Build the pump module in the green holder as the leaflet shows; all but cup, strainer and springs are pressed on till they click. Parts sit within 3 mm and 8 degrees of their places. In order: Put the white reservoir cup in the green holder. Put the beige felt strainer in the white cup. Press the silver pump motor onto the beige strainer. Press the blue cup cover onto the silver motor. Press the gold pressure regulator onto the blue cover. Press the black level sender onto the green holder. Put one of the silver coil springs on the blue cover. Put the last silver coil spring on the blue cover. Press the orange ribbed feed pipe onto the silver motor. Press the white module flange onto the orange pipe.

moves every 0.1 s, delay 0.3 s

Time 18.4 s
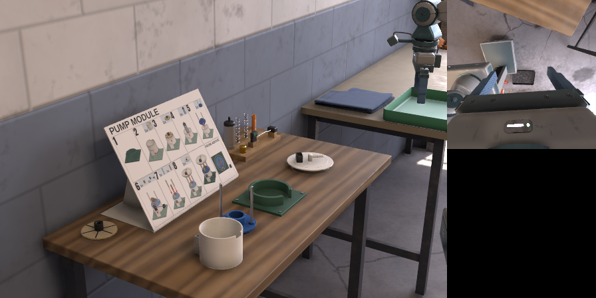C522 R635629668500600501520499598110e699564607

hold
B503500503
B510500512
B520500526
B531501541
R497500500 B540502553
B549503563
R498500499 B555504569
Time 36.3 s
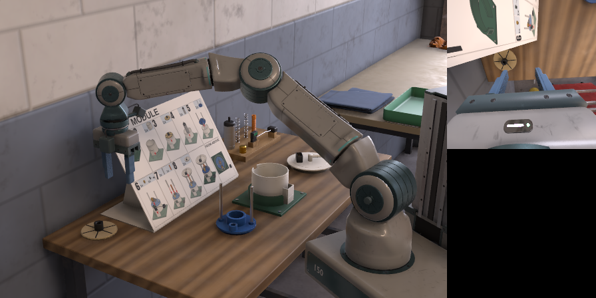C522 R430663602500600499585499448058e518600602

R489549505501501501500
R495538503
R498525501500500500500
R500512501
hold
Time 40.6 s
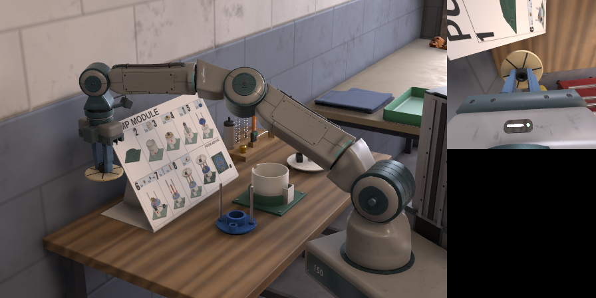C522 R424654603499600501582501443022e513601595

R549468494499482500500
R551471500499481499500
R552474506499480499500
R553476511500480499500
R553480517500480499500
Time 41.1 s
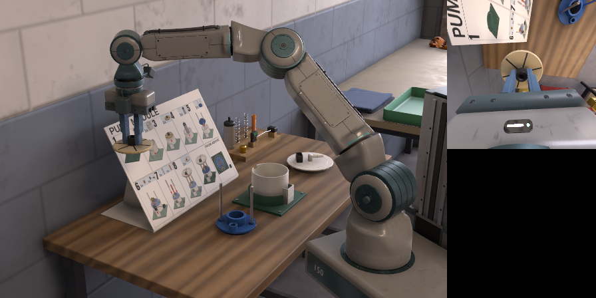C522 R445635597499600500595501468022e534580598

R553483522499480499500
R552486527499480499500
R550488530499480500500
R549491533500481500500
R548494535500481499500
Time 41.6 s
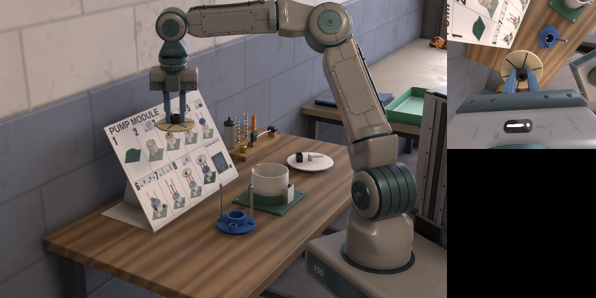C522 R471623604499600500600501502022e560567598

R547496538500482499500
R545497539499482500500
R544499540499483500500
R543502540500483499500
R541508539500484499500
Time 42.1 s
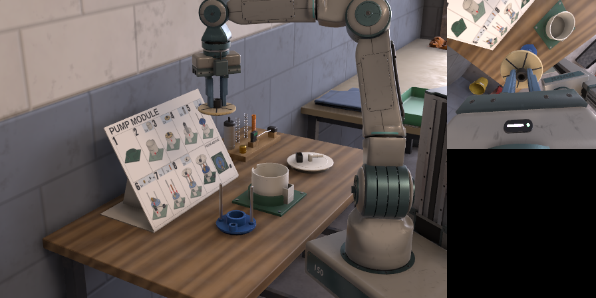C522 R496619620499600500594500535022e581562598

R539514537500485500500
R536522533500487500500
R531528529500489500500
R524534523500491500500
R519539518500492500500e511507506
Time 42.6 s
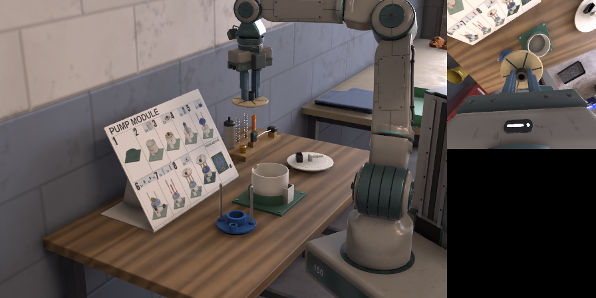C522 R515621638500600500581501558022e597567604

R514542513501494500500e504502501
R509542508e501502502
R505542505501498500500
R503541503500499500500
R501541501
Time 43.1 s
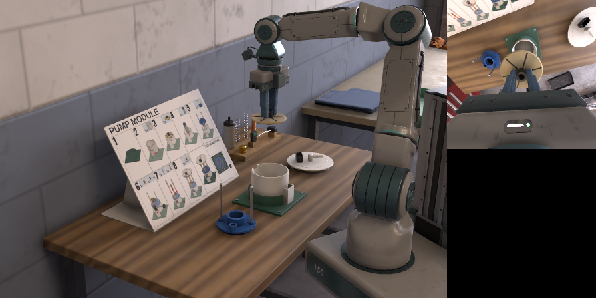C522 R529639652499600499569501572022e605571609

R500540500
R501540500
R500538500
R500530500
R500520500
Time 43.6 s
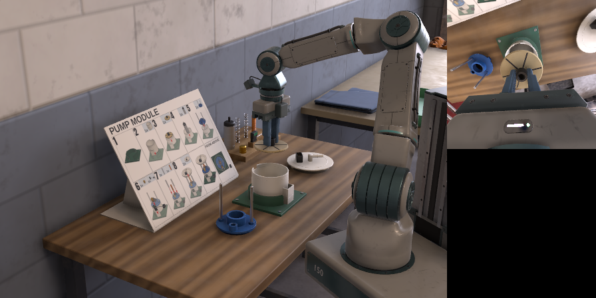C522 R530660653500600500568501573022e606576614

R500509500
hold
R500500500
hold
hold
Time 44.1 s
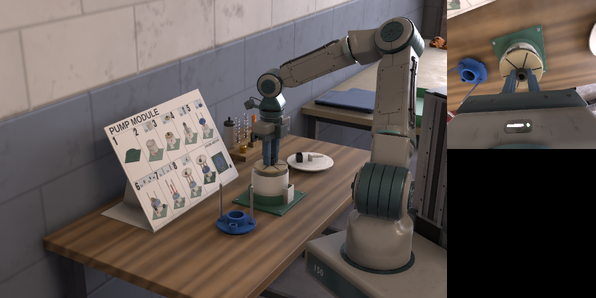C522 R530674653499600500568501573022e604580619

R500502500
R499506500
R499510500
R499510500
R500507500
R500503500
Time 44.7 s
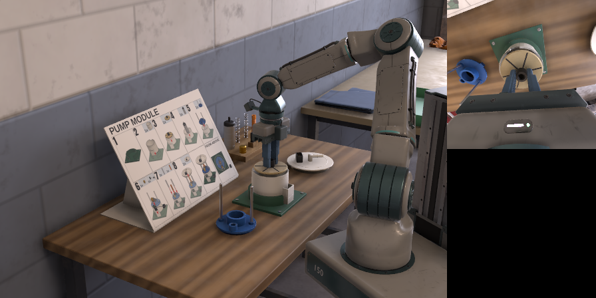C522 R530675653499600500568501573022e604581620

hold
hold
R500506500
R500514500
R500526500
R500534500501500500500
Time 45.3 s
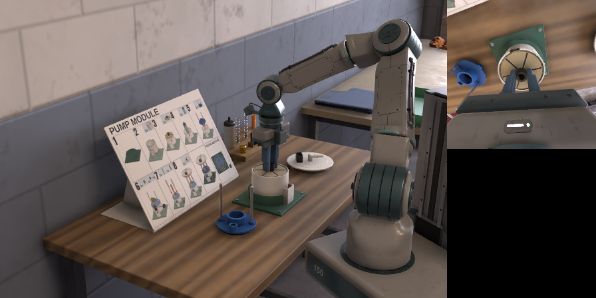C522 R530678653499600500568501573022e604582621

R500533499
R500527499
R500518500
R500513500
R500506500
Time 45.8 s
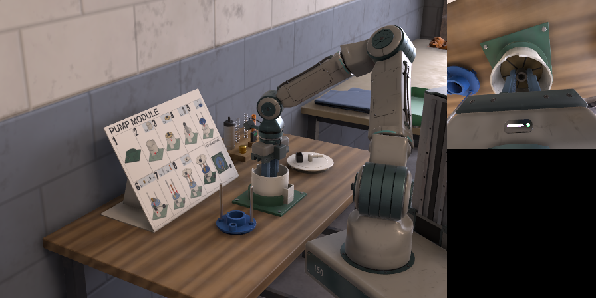C522 R530690653499600500568500573022e601587626

hold
hold
R500500500500500500513
R500499500
hold
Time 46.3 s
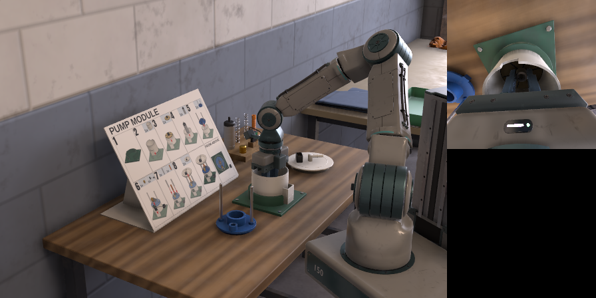C522 R530696653499600501568500573023e600589628

hold
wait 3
R500494500
R500486500
R500472500
R500461500
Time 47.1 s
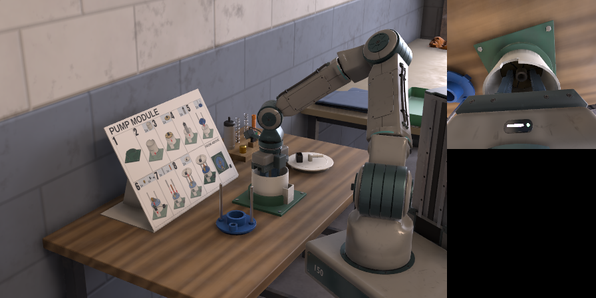C522 R530696653499600501568500573036e600589628

R500455500
R500456500
R500466500
R500478500
R500490500
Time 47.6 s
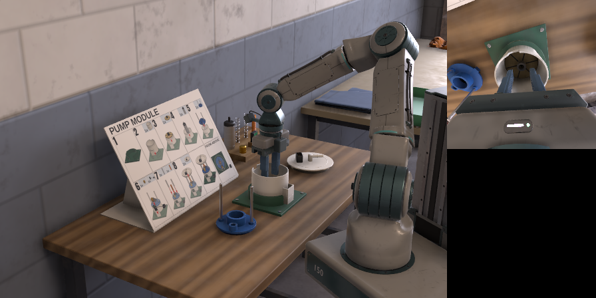C522 R530681653499600501568500573036e603583622

hold
hold
R500500500
hold
B497500501
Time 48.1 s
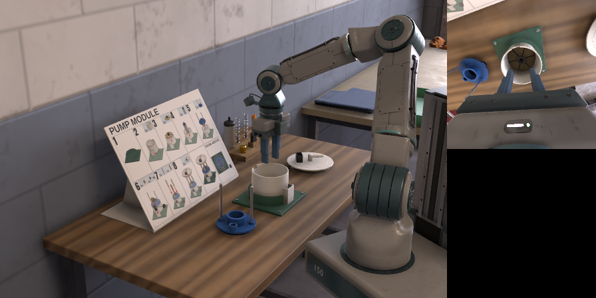C522 R530671653499600501568500573036e604579618

B490500504
B478500509
B466500514
B454499518
B445499522
R500500500 B438499525
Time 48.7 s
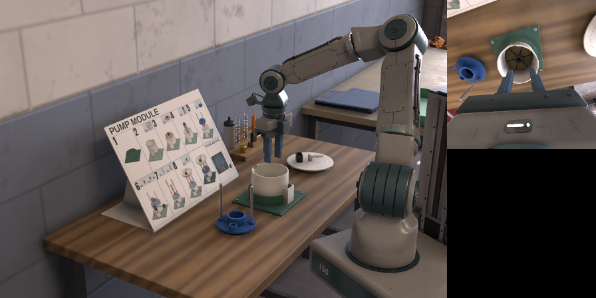C522 R533671655499600501567500575036e607579620

B433498525
B429498528
B428498528
B429498526
B433498526
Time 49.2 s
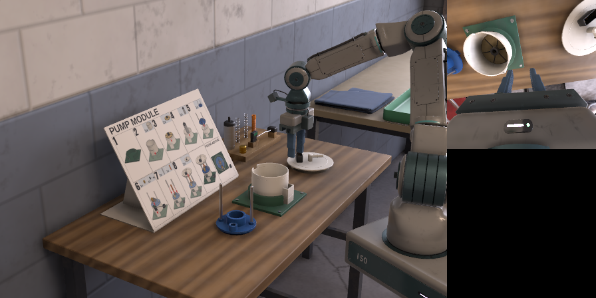C522 R551671664499600501560500580036e626579634

B439499524
B447499520
B456499516
B467499514
B479500507
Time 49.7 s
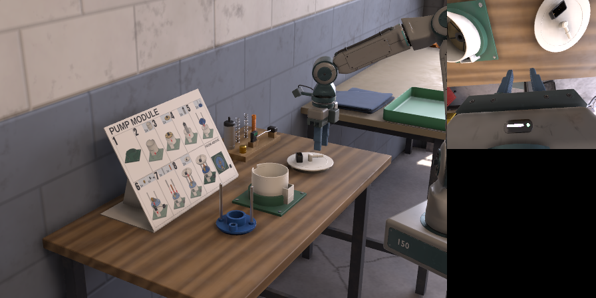C522 R571671678499600500553500585036e648579655

B490500502
hold
B500500501
R500500500 B499500502
B497500503
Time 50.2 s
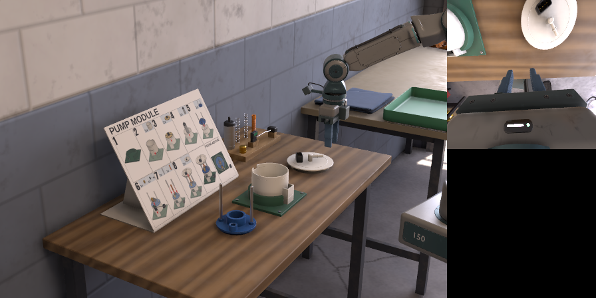C522 R578671683499600500550500586036e658579665

B495500503
B494500503
B493500503
B493500503
B492500503
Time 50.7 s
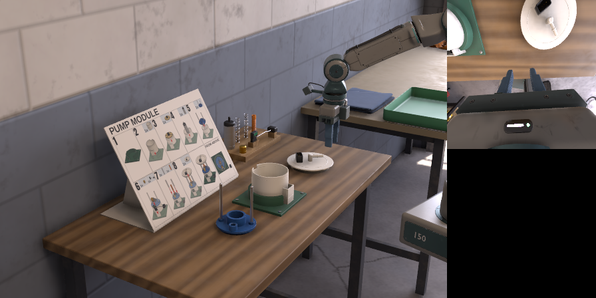C522 R578671683499600500550500587036e658579665

B492500503
B491500504
B490500504
B489500504
B489500504
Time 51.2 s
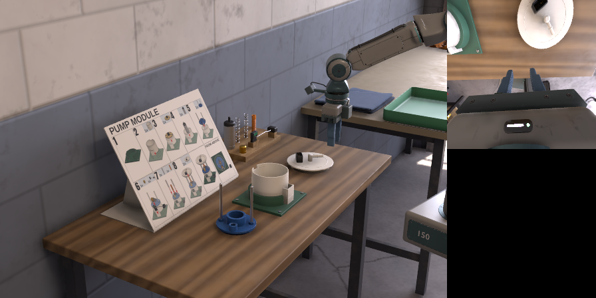C522 R580671685499600500549500587036e661579668

B489500504
B489500505
B489500505
B488500505
B488500504
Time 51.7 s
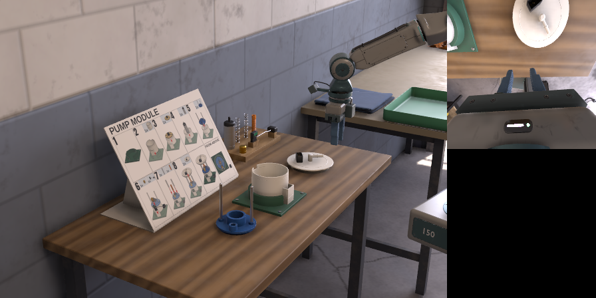C522 R583671687499600500548500588036e664579671

B488500504
B489500504
B489500505
B489500505
B490500505
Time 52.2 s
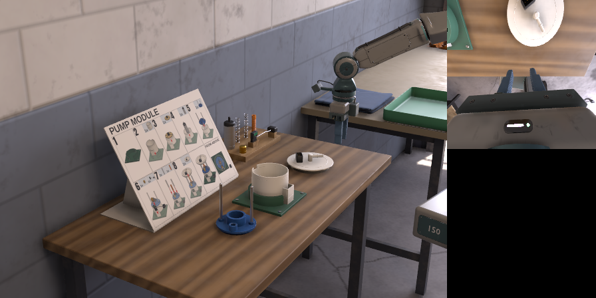C522 R586671690499600500546500589036e667579675

B490500504
B491500503
B491500503
B492500503
B493500503
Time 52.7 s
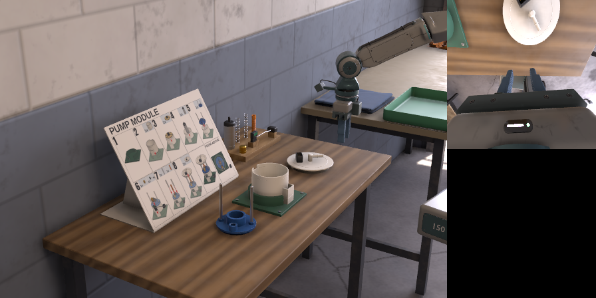C522 R589671692499600500545500589036e670579678

B494500503
B495500502
B496500502
B497500501
B498500501
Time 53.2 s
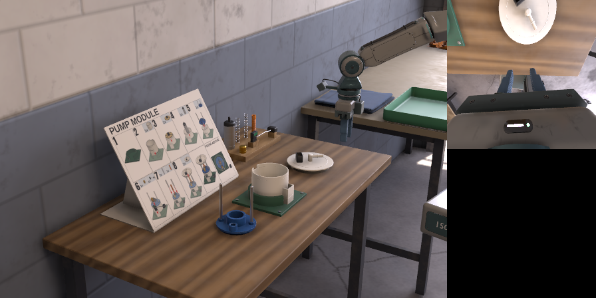C522 R591671694499600500544500590036e672579681

hold
hold
hold
hold
hold
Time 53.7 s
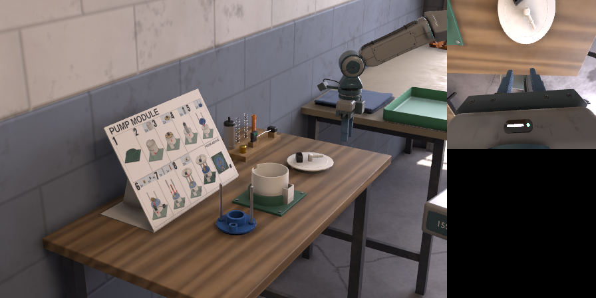C522 R591671694499600500544500590036e673579682

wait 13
B502500500
B508500500
B512500500
B510500500
B505500497
B503500491
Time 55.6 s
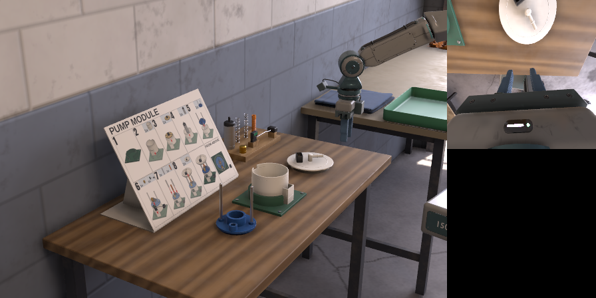C522 R590671693499600500544500590036e672579681

B504500482
B507500473
R500500500 B509500465
B512500458
B514499451
